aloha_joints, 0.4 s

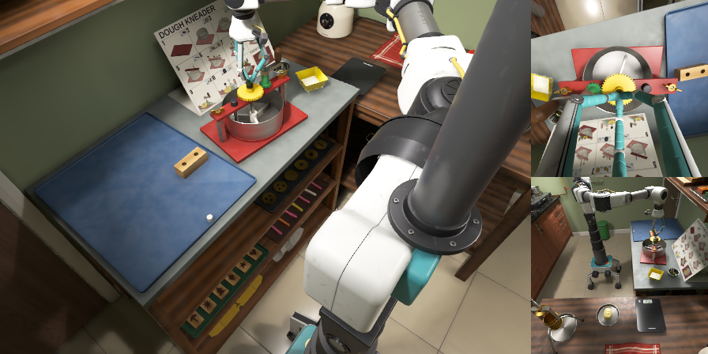R joints 98 59 -99 92 93 -86 -15, 602 -407 1025, 1 0 -100, 67 74 1, 0, tips 0 -5 198, 4 2 198, -4 2 198. Torso joints 423. Base. Camera -32 251 1677, 42 -47 -78, -78 -63 -5
[1.706, 1.030, -1.736, 1.610, 1.627, -1.499, -0.263, 0.00, 0.000, -0.005, 0.198, 0.004, 0.002, 0.198, -0.004, 0.002, 0.198, 0.423, 0.000, 0.000, 0.000]

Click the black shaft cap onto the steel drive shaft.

[1.742, 1.033, -1.711, 1.667, 1.652, -1.557, -0.218, 0.17, 0.000, -0.021, 0.199, 0.018, 0.011, 0.199, -0.019, 0.011, 0.199, 0.424, 0.000, 0.000, 0.000]
